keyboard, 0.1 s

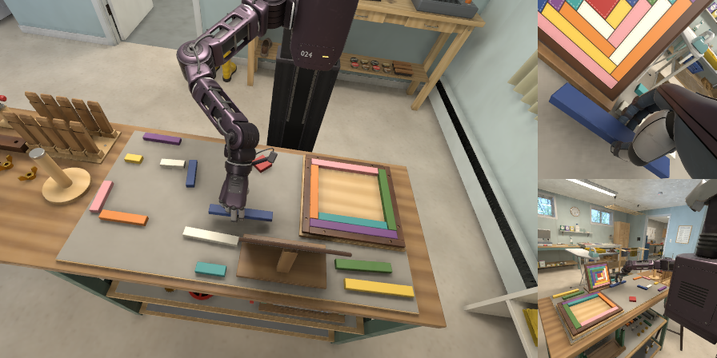R -23 604 330, 0 100 0, -13 0 -99, 19, tips 12 24 104, 20 55 105, 6 56 105, -8 34 51, -18 34 46. Base. Camera 665, 7 81 59, 100 -9 0

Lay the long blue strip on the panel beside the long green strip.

> r1 x15 little -1 0 -1
